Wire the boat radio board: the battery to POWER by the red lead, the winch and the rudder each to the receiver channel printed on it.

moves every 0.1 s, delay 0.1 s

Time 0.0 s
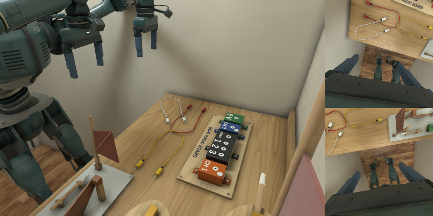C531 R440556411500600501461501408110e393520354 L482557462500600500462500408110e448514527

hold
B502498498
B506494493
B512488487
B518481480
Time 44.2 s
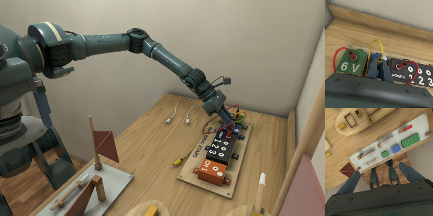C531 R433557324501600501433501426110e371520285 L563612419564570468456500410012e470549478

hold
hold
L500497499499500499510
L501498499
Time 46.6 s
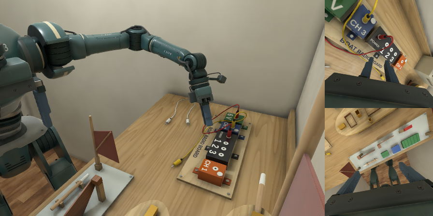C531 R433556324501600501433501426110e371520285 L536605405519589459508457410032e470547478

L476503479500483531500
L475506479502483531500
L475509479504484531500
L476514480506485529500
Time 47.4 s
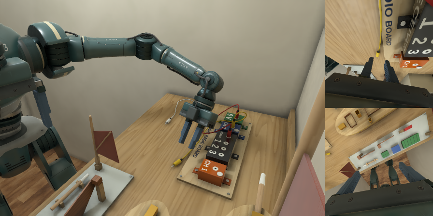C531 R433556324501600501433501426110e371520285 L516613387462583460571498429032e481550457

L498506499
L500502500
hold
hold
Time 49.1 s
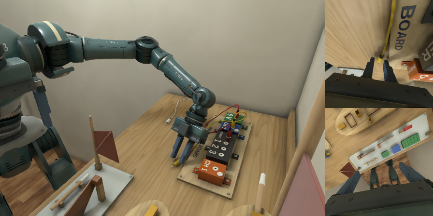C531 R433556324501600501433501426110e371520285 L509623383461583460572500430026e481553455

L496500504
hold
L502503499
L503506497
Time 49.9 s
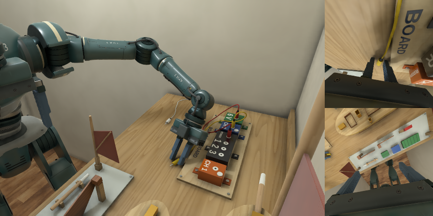C531 R433556324501600501433501426110e371520285 L509625383461583460572500430025e481553455

hold
L500502500500499500475
hold
hold
hold
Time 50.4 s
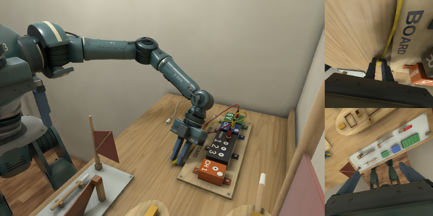C531 R433556324501600501433501426110e371520285 L509625383461583459572500431013e481554456

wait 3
L500500500
L501496500500501499500
L502485500498502496500
L504474499496504491500
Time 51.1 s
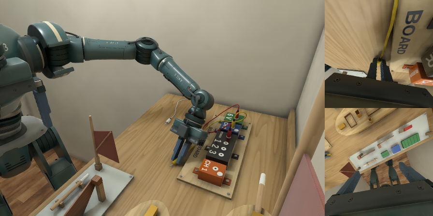C531 R433557324501600501433501426110e371520285 L509625383461583460572500430012e481553456

L507472499492509483500
L509476500489514476500
L512478499489516471500
L514479499491516470500
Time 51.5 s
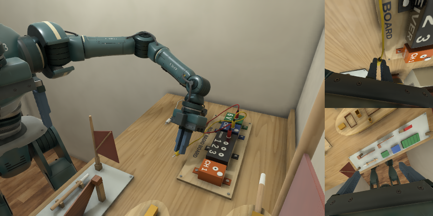C531 R433556324501600501433501426110e371520285 L512614383476586455559476423012e478549464

L516481499493515470500
L517484499495515469500
L518486498497515469500
L519487498500515469500
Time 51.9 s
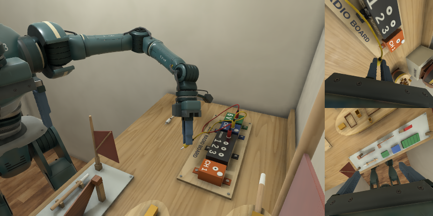C531 R433556324501600501433501426110e371520285 L518606383506585448521448417012e474547472

L521487498502514468500
L521488499503513468500
L522489499505513468500
L522491499508512468500
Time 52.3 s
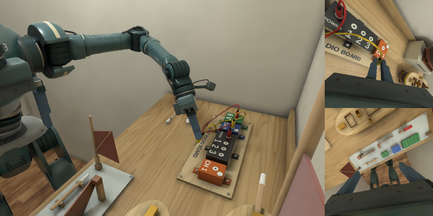C531 R433556324501600501433501426110e371520285 L527600382534577446477451416012e472547476

L522493499510511468500
L522495498511509470500
L525502498510507474500e506501492
L525510498508505481500e506502490
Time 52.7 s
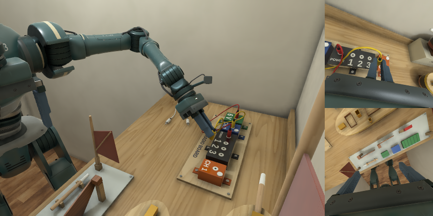C531 R433556324501600501433501426110e371520285 L537597382558564449446483417012e472548475

L517514499505503489500e505505491
L507514500e503504495
L502508501e501501498
L501503500
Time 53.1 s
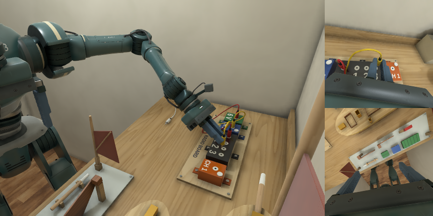C531 R433556324501600501433501426110e371520285 L544602381567556451441500420012e474549472

hold
hold
hold
L499503500
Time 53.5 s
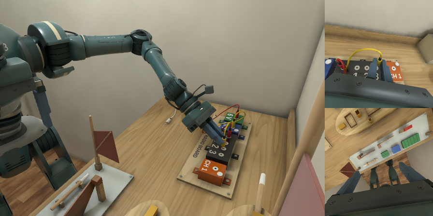C531 R433556324501600501433501426110e371520285 L545603381567556451441500419012e475549471

L499507500
L500509500
L500510500
L500509500
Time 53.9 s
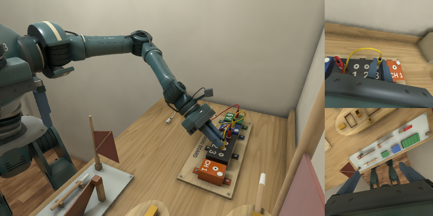C531 R433556324501600501433501426110e371520285 L544606381567556451441500419012e475550471

L500508501
L500507501
L500507500
L500508500
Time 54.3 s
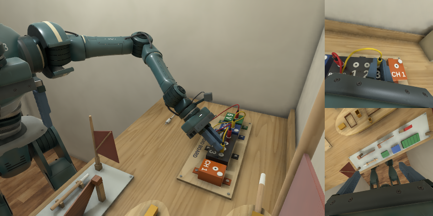C531 R433556324501600501433501426110e371520285 L545609381567556451441500419012e475551470

L499509500
L499508500
hold
hold
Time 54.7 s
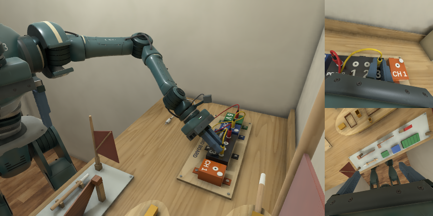C531 R433556324501600501433501426110e371520285 L545611381567555451441500419012e475552470

L499508500
L499511501
L498514501
L498516501
L498518502
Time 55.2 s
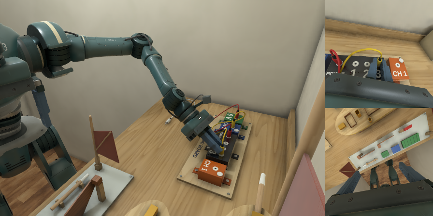C531 R433556324501600501433501426110e371520285 L544611381568554450441500419012e475553470

L498518502
hold
hold
hold
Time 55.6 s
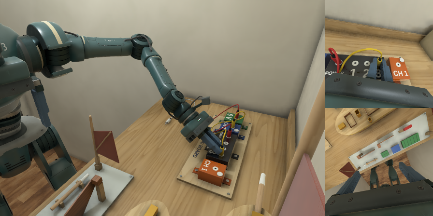C531 R433556324501600501433501426110e371520285 L544612381568553450441500419012e475554469

L499512501
L500507501
L500502500
L500498499
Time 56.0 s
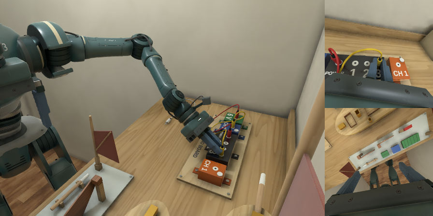C531 R433557324501600501433501426110e371520285 L545612381568555450441500419012e475553469

L500497499
L500496499
L500495499
hold
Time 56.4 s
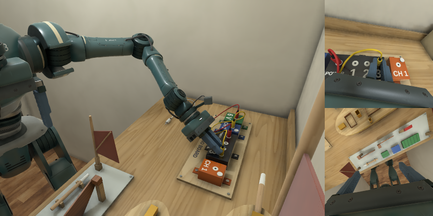C531 R433556324501600501433501426110e371520285 L545612381566557451441500419012e475552469

L500495499499500499500
hold
hold
L500497499499500499510
L500498499
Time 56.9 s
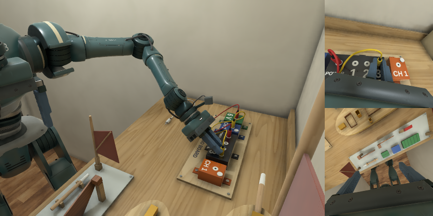C531 R434556324501600501433501426110e371520285 L545612381566557452441500419012e476552469

hold
L500504502
hold
hold
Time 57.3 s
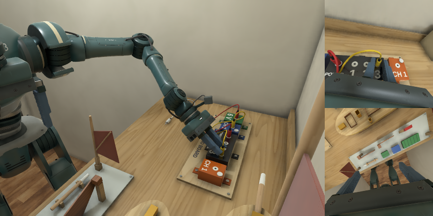C531 R433556324501600501433501426110e371520285 L545612381567556451441500419022e476552469

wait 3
L499499501
L497497503
L492492510
L486488518498499501500
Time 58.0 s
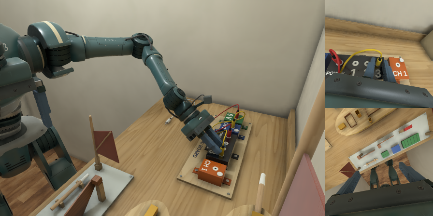C531 R433556324501600501433501426110e371520285 L544611382567556451441500419022e475552470

L484487529492495509500
L484489535487490518510
L487493536483487524500
L490496533481484528500
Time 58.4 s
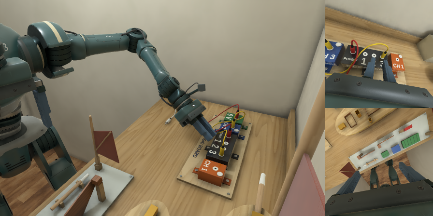C531 R433556324501600501433501426110e371520285 L537606393563559450449484416022e467549482

L492498531481482529500
L493499530483482529500
L494501532484481530500
L494501532485480530500e487500512
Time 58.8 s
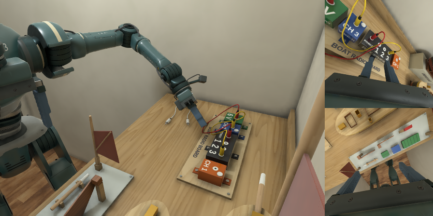C531 R433556324501600501433501426110e371520285 L533605407550568446486445417032e459546491

L494502532487480530500e488502510
L494501531488480531500e491501508
L494501531490479530500e493500506
L494502531492478530500e495499504
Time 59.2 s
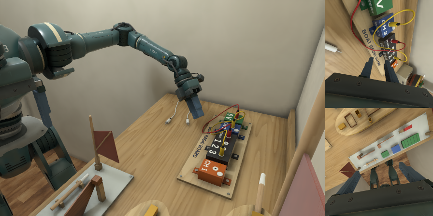C531 R433556324501600501433501426110e371521285 L530605421534575444538434435032e453546495

L494503532493477531500e497499503
L494503532494477531500e499499501
L494505531496477530500e501500500
L494507531498477529500e503501498
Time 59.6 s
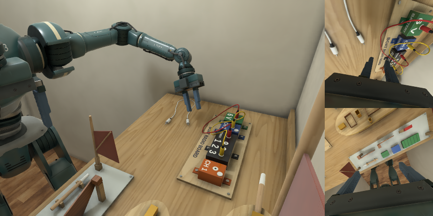C531 R433556324501600501433501426110e371520285 L527606435517580443582456463032e451546496

L494512531500478527500
L494517529501481524500
L496520520501488515500
L498520509500495506500
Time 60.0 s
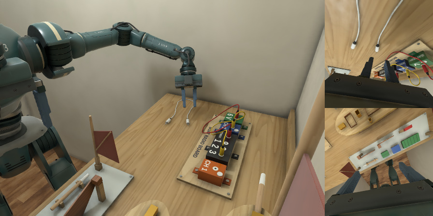C531 R433556324501600501433501426110e371520285 L524611449502583444600494495032e453546495

L499513502
L500506500
hold
hold
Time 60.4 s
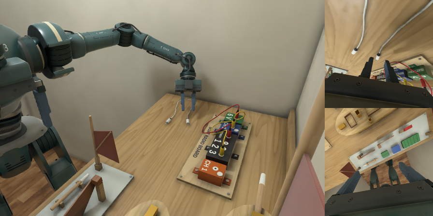C531 R433556324501600501433501426110e371520285 L524617451500583444600500499032e454546494

hold
L499502496500500500494
L499504491
L499510486500501500500
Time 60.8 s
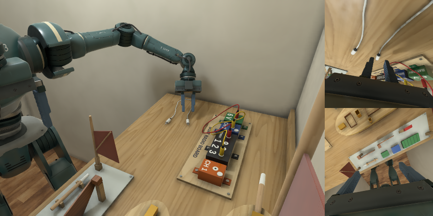C531 R433556324501600501433501426110e371520285 L524618450500583444600500499026e455546494

L499515483500502500500
L499517485
L500516492
L500510497
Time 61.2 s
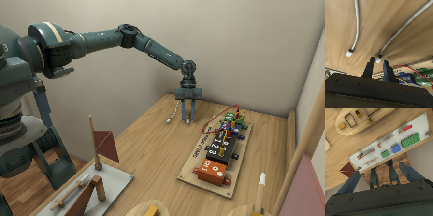C531 R433556324501600501433501426110e371520285 L523624443499583444600500498026e458547491

L500505499
hold
hold
hold
L500502500500500500474
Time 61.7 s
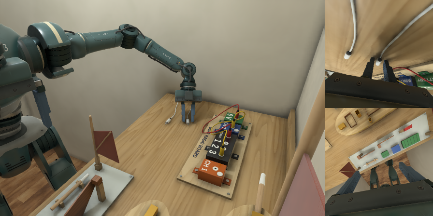C531 R433556324501600501433501426110e371520285 L524625443499583444600500498026e459547490

hold
L501502500501500500500
hold
hold
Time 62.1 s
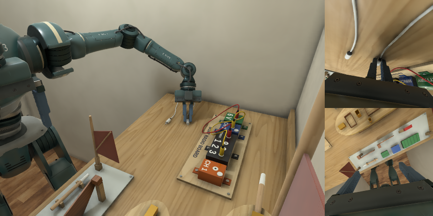C531 R433556324501600501433501426110e371520285 L523625443498583444600500497012e459547490

hold
L501501499
L501499499
L502490498500502498500
L503475496500504494500
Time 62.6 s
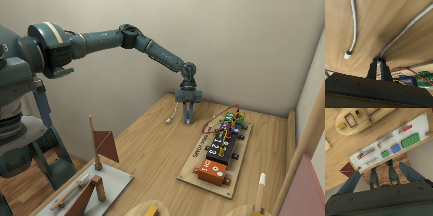C531 R433557324501600501433501426110e371520285 L524625443498583444600500497012e459547490

L505468491500510486500
L508469486501517476500
L511474481503522470500
L513478478504523468500
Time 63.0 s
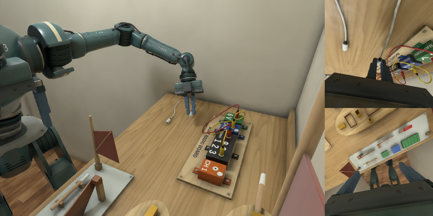C531 R433556324501600501433501426110e371520285 L526612438510583445594473478012e455546494

L513481477506523468500
L513484476509523467500
L514486475511522467500
L515488474512522468500
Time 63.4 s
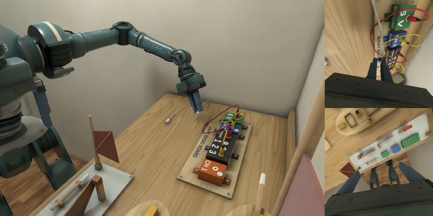C531 R433556324501600501433501426110e371520285 L532605428532579448557440444012e453545495

L515489474514521469500
L515490474516520470500
L514490474519519470500
L515491473521519470500
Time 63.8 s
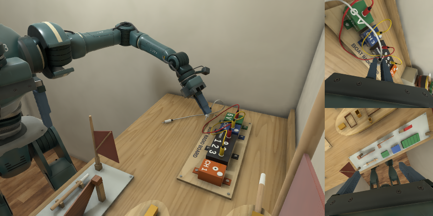C531 R433556324501600501433501426110e371520285 L539600417551572453506442419012e456545493

L515493473522517471500
L516494473523517471500
L516499471522514474500
L518506469519510480500e524505472
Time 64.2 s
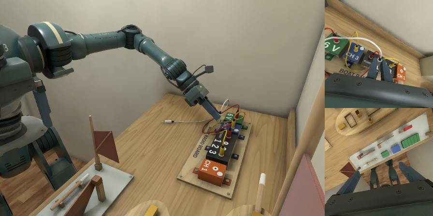C531 R433556324501600501433501426110e371520285 L546597405568561460465479409012e463547486

L515512474512506487500e520504475
L509514487505503494500e512502484
L503512497e504504493
L500506500e501501499
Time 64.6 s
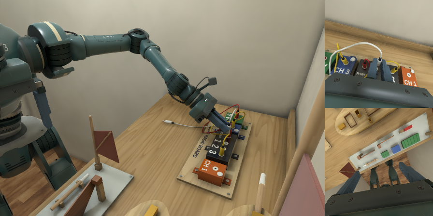C531 R433557324501600501433501426110e371520285 L552602396575556463456500410012e471549476

hold
hold
L500501500
hold
hold
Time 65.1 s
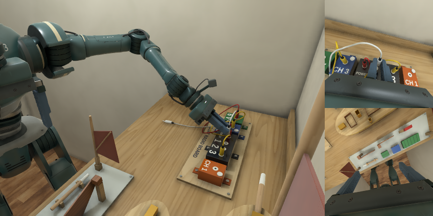C531 R433556324501600501433501426110e371520285 L552603396574556463456500410012e472549476

hold
L496497501
L492494501501500500500
L489498501
L489504502
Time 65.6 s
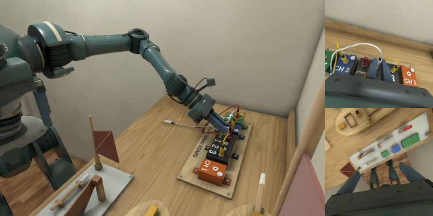C531 R433556324501600501433501426110e371520285 L550602396574556463456500410012e471549477

L492510501
L497514500
L499512499
L501508500
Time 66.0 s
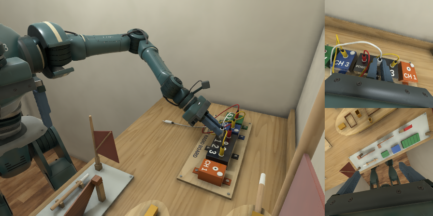C531 R433556324501600501433501426110e371520285 L547605396575556464456500410012e471550477

L505504500
L509502500
L510501499
L509500499
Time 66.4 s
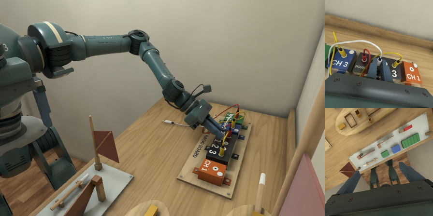C531 R433556324501600501433501426110e371520285 L548608396574556464456500410012e471550476

L506499499
L504500500
L502501500
L501502500
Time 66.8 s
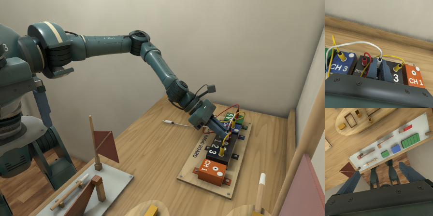C531 R433556324501600501433501426110e371520285 L551608396574556464456500410012e472551475

L500505500
L500507500
L500508500
L500509500
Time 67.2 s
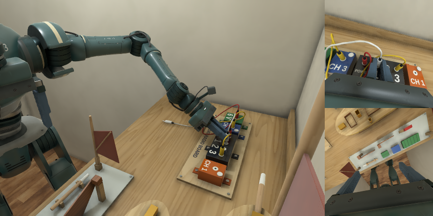C531 R433556324501600501433501426110e371520285 L552609396575556464456500410012e473551474

L500508501500500501500
hold
L500505500
hold
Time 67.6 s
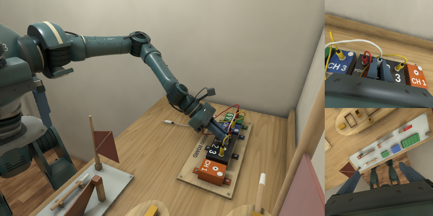C531 R433556324501600501433501426110e371520285 L552610396575555463456500410012e473552474

hold
L500508501
L499511501
L499514501
L498517502
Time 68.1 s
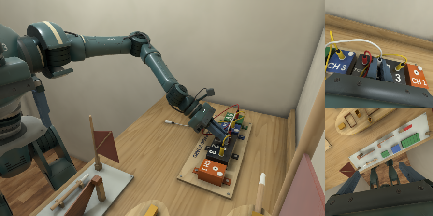C531 R433556324501600501433501426110e371520285 L552611396576554463456500410012e473552474

L498520502
L498522502
L498521502
hold
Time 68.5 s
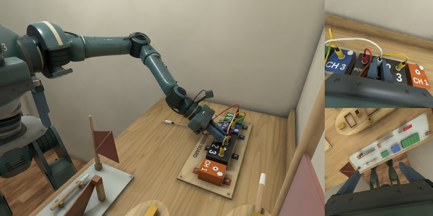C531 R433556324501600501433501426110e371520285 L552612396576552462456500410012e473553474

hold
L499512502
L500507501
L500502500
L501499499
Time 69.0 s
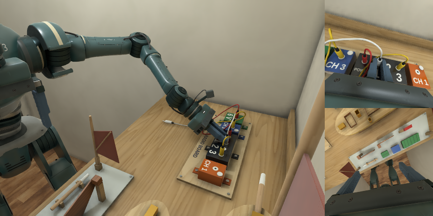C531 R433557324501600501433501426110e371520285 L552612396575554463456500410012e473553474

L501497499
L501496499
hold
hold
